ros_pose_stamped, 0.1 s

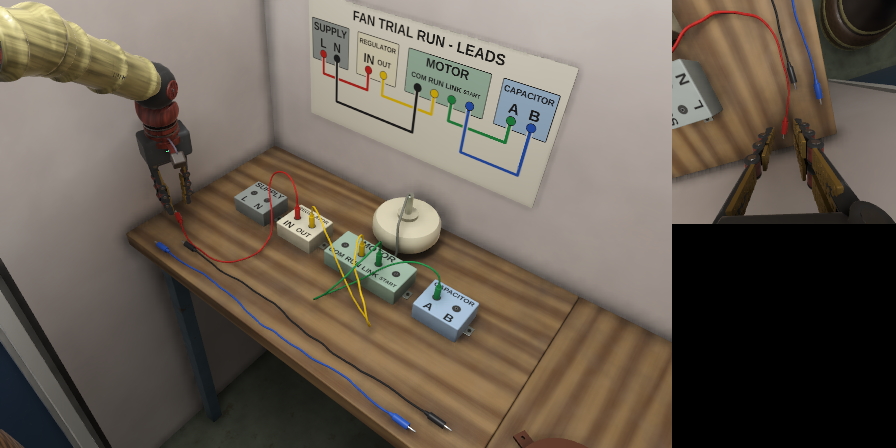R 623 430 892, 2 10 -99, -99 14 0, 30. Base. Camera 264 -442 1597, 52 54 -66, 73 -69 1
pose: {position: {x: 0.6234, y: 0.4301, z: 0.8921}, orientation: {x: -0.653, y: 0.756, z: 0.034, w: 0.041}}
gripper: {position: 0.0304}
base: {forward: 0.0000, left: 0.0000, turn_left: 0.000}

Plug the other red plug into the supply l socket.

pose: {position: {x: 0.6229, y: 0.4309, z: 0.8880}, orientation: {x: -0.650, y: 0.758, z: 0.034, w: 0.040}}
gripper: {position: 0.0224}
